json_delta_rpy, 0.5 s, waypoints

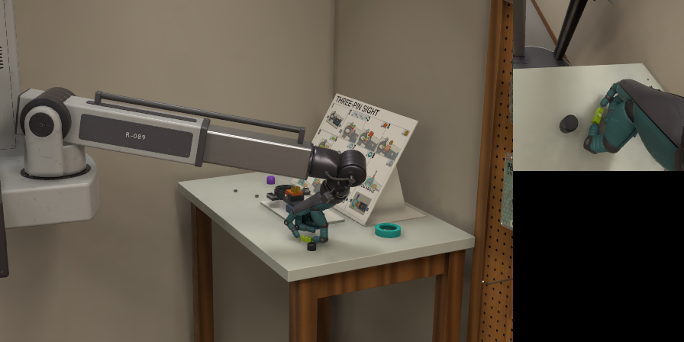R 626 -145 0, 0 0 -100, -59 81 0, 20, tips 17 21 105, 17 75 105, 6 36 87, -8 31 78, -18 33 70. Base. Camera -84 -1946 733, 30 91 -28, 95 -31 0

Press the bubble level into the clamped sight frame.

{"arm": {"position": {"x": 0.0, "y": 0.1, "z": 0.0}, "grip": 0.11, "thumb": {"thumb_x": 0.0, "thumb_y": 5.0, "thumb_z": -1.0}, "index": {"index_x": 0.6, "index_y": -8.6, "index_z": 0.0}, "middle": {"middle_x": -0.3, "middle_y": -0.7, "middle_z": -0.7}, "ring": {"ring_x": 0.0, "ring_y": -0.3, "ring_z": -0.9}, "little": {"little_x": 0.3, "little_y": 0.3, "little_z": 0.6}}}
